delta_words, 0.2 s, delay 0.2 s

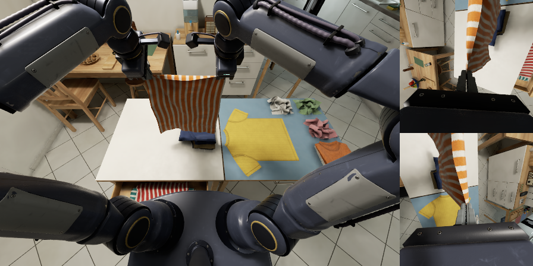R 68 292 430, 0 88 47, 0 -47 88, 1. L -171 293 429, 0 88 47, 0 47 -88, 2. Base. Head 0 56. Camera 1571, 0 83 56, 100 0 0

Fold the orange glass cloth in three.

R near 17 tipnear 1 close 1 L left 1 near 17 tipnear 1 close 2 B500500500
